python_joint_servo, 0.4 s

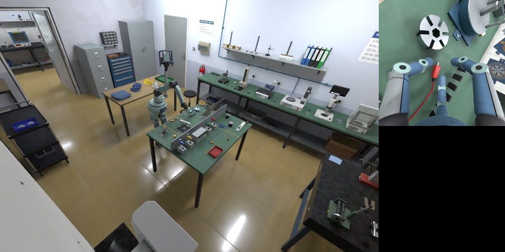R joints -9 44 105 77 35 -75, 510 233 33, 15 60 -79, 94 18 31, 42, tips 0 -29 146, 25 14 147, -25 15 147. Torso joints 308. Base. Camera 1948 -1633 1551, -49 63 -61, 76 64 5
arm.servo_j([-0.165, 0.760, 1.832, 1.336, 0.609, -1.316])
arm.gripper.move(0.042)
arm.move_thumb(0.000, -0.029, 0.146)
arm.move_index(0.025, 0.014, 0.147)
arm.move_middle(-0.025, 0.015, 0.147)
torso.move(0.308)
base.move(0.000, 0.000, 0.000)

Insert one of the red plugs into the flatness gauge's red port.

arm.servo_j([-0.155, 0.782, 1.822, 1.306, 0.633, -1.346])
arm.gripper.move(0.025)
arm.move_thumb(0.000, -0.020, 0.144)
arm.move_index(0.015, 0.008, 0.144)
arm.move_middle(-0.014, 0.009, 0.144)
